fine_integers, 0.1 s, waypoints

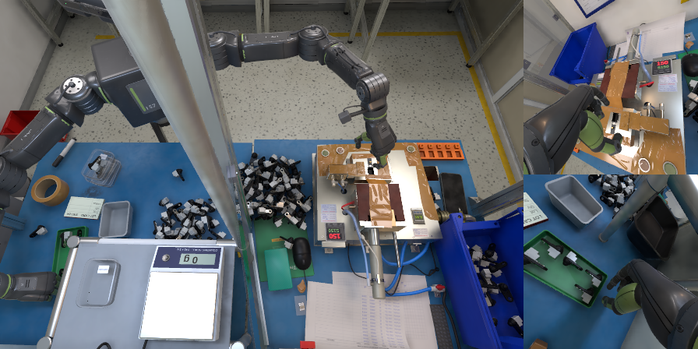R 504 -510 86, -3 -28 -96, 22 93 -28, 6, tips 15 32 125, 15 62 126, 6 43 75, -10 40 66, -21 39 59. L 549 514 211, -5 -7 -100, -98 -20 7, 41, tips 15 -9 116, 15 -85 117, 6 -43 74, -10 -41 65, -21 -39 59. Base. Camera 822 78 1014, -39 14 -91, 39 92 -3
50435,-51040,8570,3556,30858,-4459,590,1467,3177,12474,1520,6218,12598,646,4317,7452,-1005,4028,6595,-2122,3912,5944,54866,51426,21091,23680,-19261,65,4050,1479,-853,11648,1523,-8471,11707,605,-4335,7407,-965,-4065,6542,-2100,-3939,5921,0,0,0

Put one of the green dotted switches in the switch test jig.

49319,-51111,7570,3556,30861,-4460,603,1433,3159,12388,1510,6199,12592,642,4310,7453,-1015,4048,6504,-2089,3909,5942,54833,51429,21078,23700,-19276,-57,4036,1471,-847,11646,1446,-8411,11694,606,-4339,7372,-967,-4055,6462,-2075,-3941,5922,-6,19,0
